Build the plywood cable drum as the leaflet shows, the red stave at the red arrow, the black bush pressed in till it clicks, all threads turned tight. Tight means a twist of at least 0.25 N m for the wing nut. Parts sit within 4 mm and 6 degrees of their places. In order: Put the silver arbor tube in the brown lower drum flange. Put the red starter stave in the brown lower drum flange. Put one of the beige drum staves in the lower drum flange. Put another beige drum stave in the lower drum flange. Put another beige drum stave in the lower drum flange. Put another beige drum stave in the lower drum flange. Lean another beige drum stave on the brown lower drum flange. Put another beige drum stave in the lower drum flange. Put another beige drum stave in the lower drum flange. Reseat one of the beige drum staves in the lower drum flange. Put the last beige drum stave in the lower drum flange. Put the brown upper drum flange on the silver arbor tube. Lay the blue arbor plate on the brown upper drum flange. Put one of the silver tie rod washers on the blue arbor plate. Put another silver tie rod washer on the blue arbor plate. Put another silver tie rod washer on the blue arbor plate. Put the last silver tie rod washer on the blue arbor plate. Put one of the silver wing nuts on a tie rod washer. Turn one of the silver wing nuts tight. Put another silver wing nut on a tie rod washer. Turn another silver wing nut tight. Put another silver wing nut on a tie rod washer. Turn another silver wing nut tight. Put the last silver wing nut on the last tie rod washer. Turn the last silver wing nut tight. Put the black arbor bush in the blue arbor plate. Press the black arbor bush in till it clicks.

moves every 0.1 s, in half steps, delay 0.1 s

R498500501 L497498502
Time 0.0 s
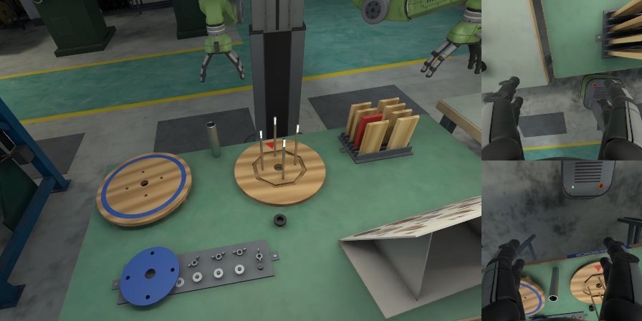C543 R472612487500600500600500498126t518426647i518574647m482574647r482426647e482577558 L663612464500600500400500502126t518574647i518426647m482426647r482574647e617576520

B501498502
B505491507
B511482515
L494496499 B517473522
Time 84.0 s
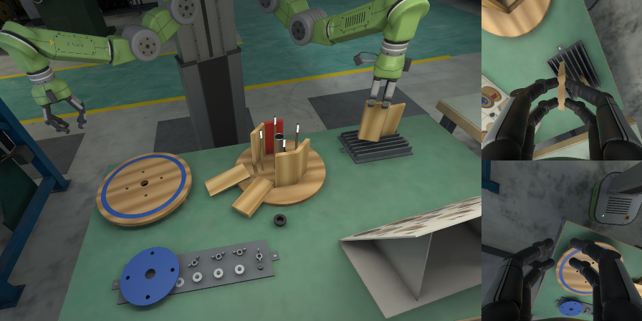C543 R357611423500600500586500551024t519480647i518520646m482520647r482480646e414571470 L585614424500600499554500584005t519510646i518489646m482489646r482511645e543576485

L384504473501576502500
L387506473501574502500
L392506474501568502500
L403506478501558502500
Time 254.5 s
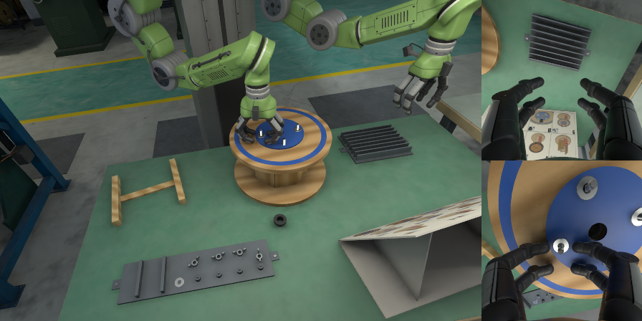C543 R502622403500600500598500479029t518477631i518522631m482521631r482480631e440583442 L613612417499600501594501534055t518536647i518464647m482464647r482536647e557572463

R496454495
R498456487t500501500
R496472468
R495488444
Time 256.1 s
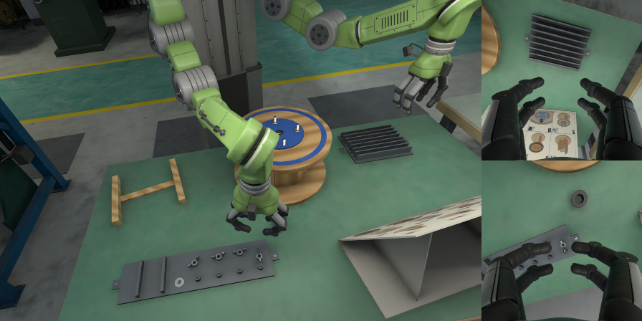C543 R498639334499600502598501478026t518479631i518521631m482521631r482479630e465580403 L613612417499600501594500534055t518536647i518464647m482464647r482536647e556572464

R496556428
R499554448
R499548473
R500538490
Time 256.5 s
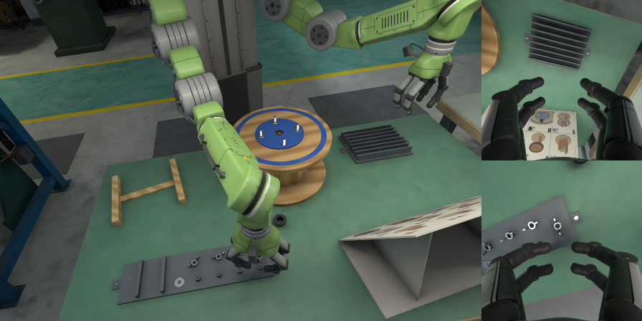C543 R497650322500600501598501479026t518479631i518521631m482521631r482479630e467579392 L613612417499600501594500534055t518536647i518464647m482464647r482536647e556572464

R500524500
R498510501
R500504503
hold
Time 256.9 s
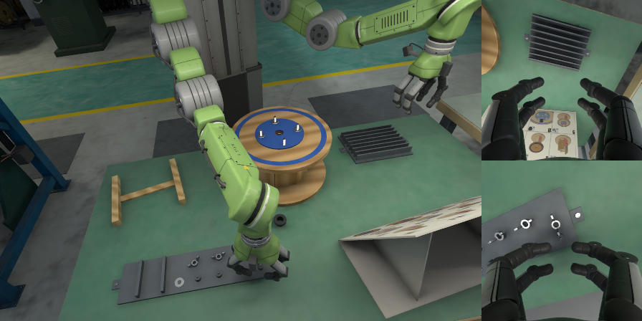C543 R497654322500600500598500479026t518479631i518521631m482521631r482479630e467580392 L613612417499600501594500534055t518536647i518464647m482464647r482536647e556572464

hold
R500498500
hold
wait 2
R486498501500486500500t500501499i500498499m500498499r500502499
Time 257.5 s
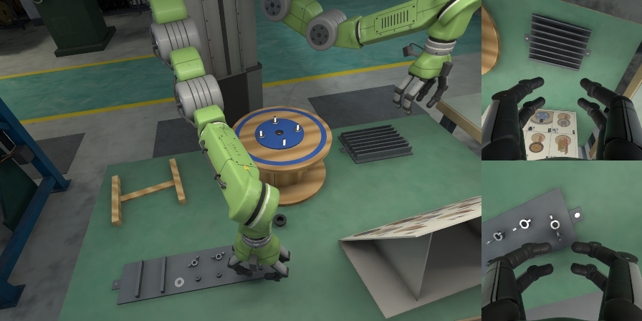C543 R497654321500600500598500479026t518479631i518521631m482521631r482479630e467580392 L613612417499600501594500534055t518536647i518464647m482464647r482536647e556572464

R473498501500468500500t500504498i500494497m500493497r500506497
R457500500500448500500t500501499i500498499m500498499r500502499
R444500499500434500500t500504499i500494498m500494498r500506498
R436500498500424500500t500499502i500502502m500503502r500498502
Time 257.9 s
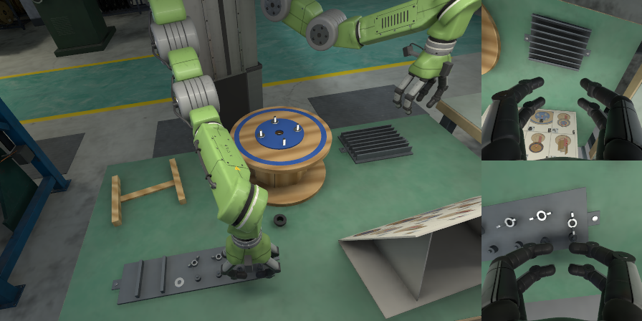C543 R489654321500600500599500513020t518482629i518517629m482517629r482483629e464580394 L613612417499600501594501534055t518536647i518464647m482464647r482536647e556572464

R436500498500420500500
R436500498500418500500t500498501
R434500500500418500500
R433500498498418501500
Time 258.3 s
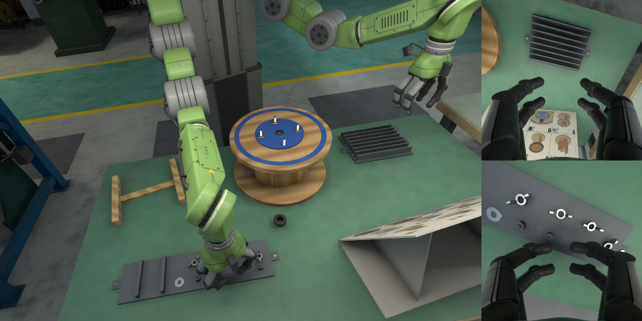C543 R476654320501600500575499566023t518481631i518519631m482520631r482481630e458581395 L613612417499600501594501534055t518536647i518464647m482464647r482536647e556572464

R434502500498420501500
R436500498498420501500
R436500498500420500500
R440500497500424500500
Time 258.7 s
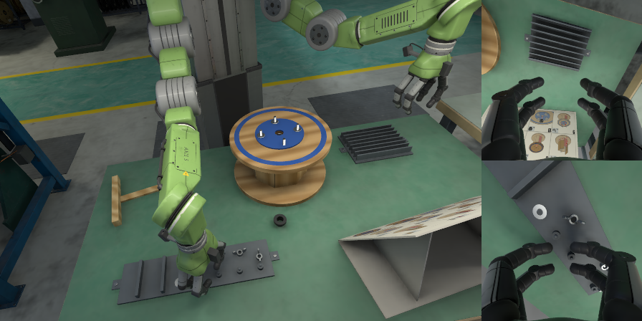C543 R462655320501600500526500597023t518480631i518519631m482520631r482481630e453580396 L613612417499600501594501534055t518536647i518464647m482464647r482536647e556572464

R447500500498434501500
R460498500498448501500
R470498500500464503500
R482498499501478502500
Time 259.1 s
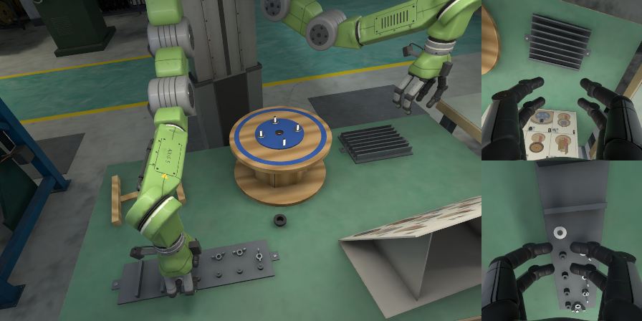C543 R453655320500600500487500599023t518480631i518519631m482520631r482481630e450579396 L613612417499600501594500534055t518536647i518464647m482464647r482536647e556572464

R491500502500490500500
R498498501500496500500
hold
hold
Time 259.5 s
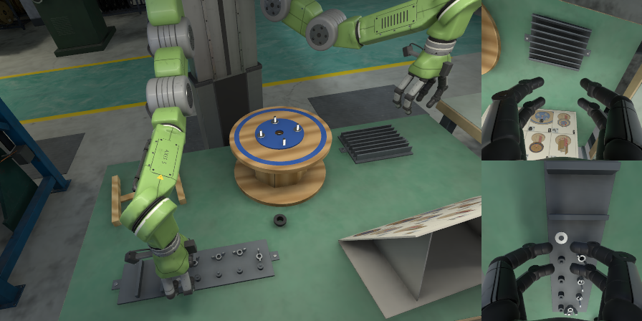C543 R452655319500600500482500598023t518480631i518519631m482520631r482481630e450579395 L613612417499600501594500534055t518536647i518464647m482464647r482536647e556572464

hold
hold
R500512503
R500526503
R500530503
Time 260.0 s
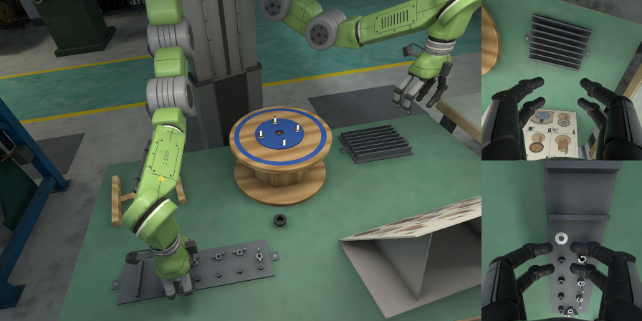C543 R452658320500600501482499598023t518480631i518519631m482520631r482481630e450580395 L613612417499600501594500534055t518536647i518464647m482464647r482536647e556572464

R500524503
R498520501
R498518501
R500510503
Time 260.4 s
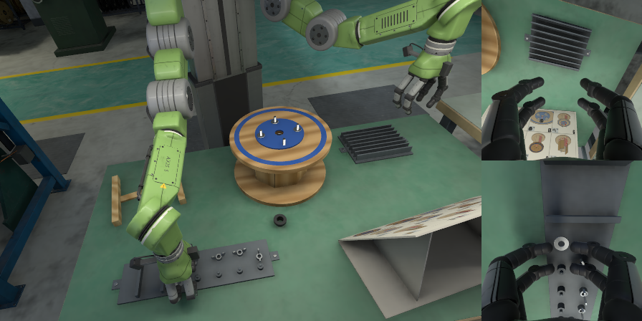C543 R452662319500600501482499598023t518480631i518519631m482519630r482481630e450580394 L613612417499600501594500534055t518536647i518464647m482464647r482536647e556572464

hold
hold
hold
Rt500505500i500495500m500497501r500505500
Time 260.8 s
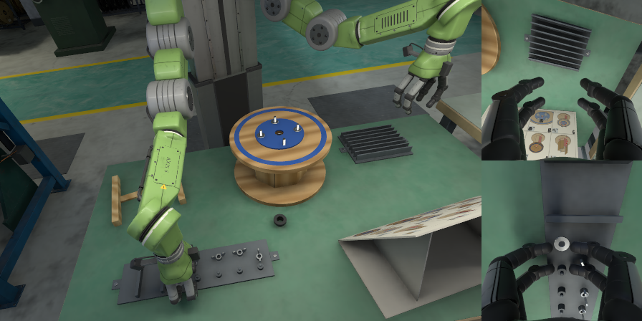C543 R452662319500600501482499598023t518480631i518519631m482518629r482481630e450580394 L613612417499600501594500534055t518536647i518464647m482464647r482536647e557572464

hold
Rm500497501
Rt500501499i500497499m500498500r500503499
Rt500505497i500491495m500492497r500508495
